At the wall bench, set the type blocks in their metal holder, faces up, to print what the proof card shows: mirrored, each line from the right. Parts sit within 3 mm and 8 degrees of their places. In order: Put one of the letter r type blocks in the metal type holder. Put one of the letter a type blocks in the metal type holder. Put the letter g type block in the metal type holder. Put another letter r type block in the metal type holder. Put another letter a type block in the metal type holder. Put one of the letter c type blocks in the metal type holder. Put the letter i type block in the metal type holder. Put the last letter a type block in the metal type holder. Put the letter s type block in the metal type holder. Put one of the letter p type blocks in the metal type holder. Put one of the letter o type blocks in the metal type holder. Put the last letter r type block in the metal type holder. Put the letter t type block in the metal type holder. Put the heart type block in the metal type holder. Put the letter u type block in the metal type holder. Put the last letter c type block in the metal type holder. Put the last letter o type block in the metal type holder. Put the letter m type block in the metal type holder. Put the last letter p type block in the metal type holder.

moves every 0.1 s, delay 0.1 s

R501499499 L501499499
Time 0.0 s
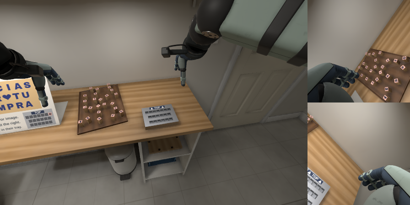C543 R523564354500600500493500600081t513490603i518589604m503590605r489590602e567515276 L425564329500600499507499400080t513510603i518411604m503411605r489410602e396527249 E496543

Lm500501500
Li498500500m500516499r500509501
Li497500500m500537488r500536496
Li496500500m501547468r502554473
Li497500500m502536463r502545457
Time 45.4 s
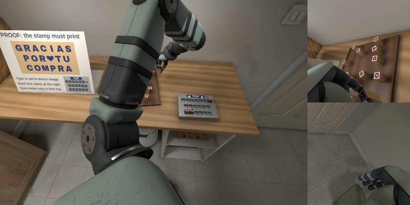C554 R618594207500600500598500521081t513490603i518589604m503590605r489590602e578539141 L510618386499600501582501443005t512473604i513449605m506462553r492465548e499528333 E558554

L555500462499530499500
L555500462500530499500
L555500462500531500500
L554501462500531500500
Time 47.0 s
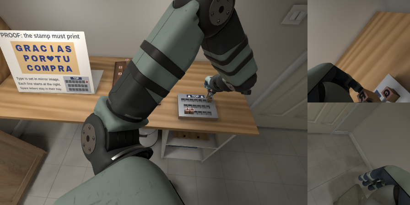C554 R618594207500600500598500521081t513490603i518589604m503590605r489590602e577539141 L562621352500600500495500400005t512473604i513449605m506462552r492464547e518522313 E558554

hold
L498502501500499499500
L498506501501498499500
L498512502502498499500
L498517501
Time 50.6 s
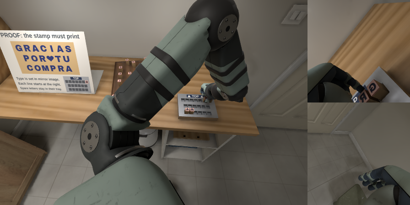C554 R618594207500600500598500521081t513490603i518589604m503590605r489590602e577539141 L562632353501600502497502400012t512478604i512443605m506464559r492466551e523529315 E558554

L499477500m499500502
L495477503500502500500
L488482509500506500500m500500502
L478489518499511500500m500500502
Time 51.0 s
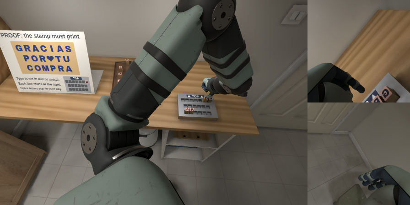C554 R618594207500600500598500521081t513490603i518589604m503590605r489590602e577539141 L561624354501600502495502400012t512478604i512443606m505464560r492466555e519524314 E558554

L468494526499517500500e458490528
L458498530500522500500e444493534
L450499531500525500500
L445499529500526501500
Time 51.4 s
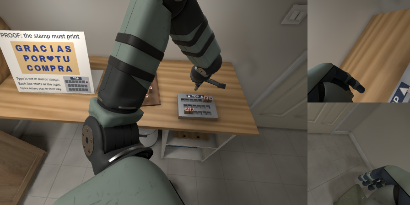C554 R618594207500600500598500521081t513490603i518589604m503590605r489590602e577539141 L547622364501600501469501405012t512478604i512443606m505464562r492466555e502519323 E558554

L442499524500527501500
L441501518500528501500e420509510
L442502511500528501500e446500495
L441502506500528501500e479490486
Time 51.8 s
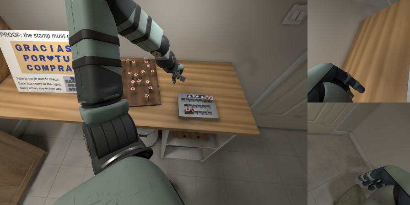C554 R619593207500600500598500521081t513490603i518589604m503590605r489590602e578539140 L521622373501600500432500427012t512478604i512443606m505464562r492466555e464521330 E558554

L441501502500528501500e495489488
L442501498501529501500e497496495
L443502495500529500500e498503503
L444503493500529500500e503509510
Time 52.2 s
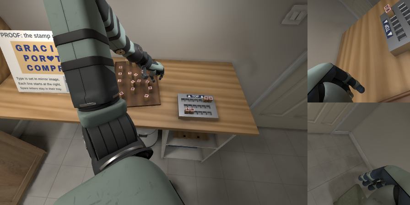C554 R619594207500600500598500521081t513490603i518589604m503590605r489590602e578539141 L500623373500600500410500456012t512478604i512443606m505464562r492466555e461518328 E558554

L445504492500529500500e505514516
L450506492500528501500e505519519
L458508492500525501500e503522520
L467510493500520500500e503523519
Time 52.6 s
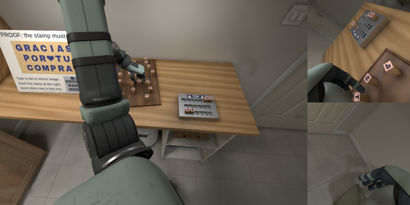C554 R619594207500600500598500521081t513490603i518589604m503590605r489590602e578539141 L478625369499600500400499495012t512478604i512443606m505464562r492466555e463523333 E558554

L477512495500514500500e502522517
L486510496500508500500e502516512
L494505498500503500500
hold
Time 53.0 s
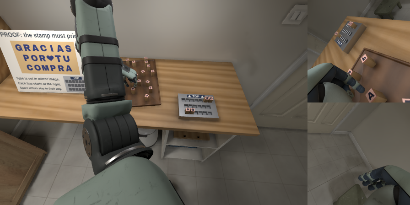C554 R619594207500600500598500521081t513490603i518589604m503590605r489590602e578539141 L470629368500600500401500513012t512478604i512443606m505464562r492466555e464532340 E558554

hold
hold
L500499499500500500500
Lt500502500i500499500
L504501498
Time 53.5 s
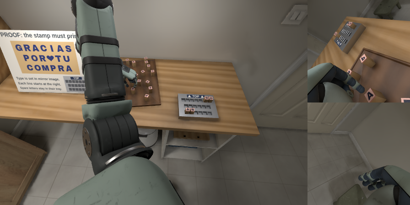C554 R619594207500600500598500521081t513490603i518589604m503590605r489590602e578539141 L470629368500600500401500513012t512478604i512443606m505464562r492466555e464532340 E558554

L507503497i500499500
L506507498
L502511498
L500511499
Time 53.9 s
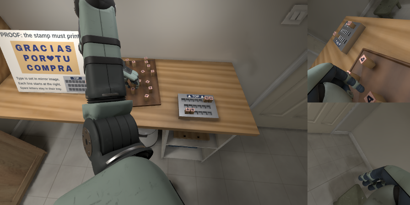C554 R619594207500600500598500521081t513490603i518589604m503590605r489590602e578539141 L472632367500600500401500514015t512480604i513442606m505464562r492466555e465532341 E558554

L499509499
L499505499
hold
L500499499
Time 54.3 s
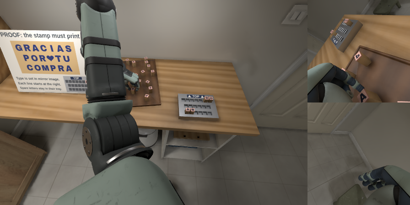C554 R619594207500600500598500521081t513490603i518589604m503590605r489590602e578539141 L472635367500600500401500513015t512480604i513442606m505464562r492466555e465535342 E558554

hold
hold
hold
L500499499
L500498498
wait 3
Lt500497500i500504500
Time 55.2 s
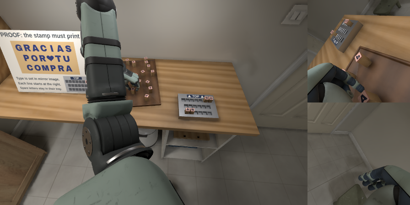C554 R619594207500600500598500521081t513490603i518589604m503590605r489590602e578539141 L472635367500600500401500513015t512480604i513442606m505464562r492466555e465534342 E558554

Lt500495500i500506500
Li500506500
Lt501496500i501506500
Lt501496500i501506500
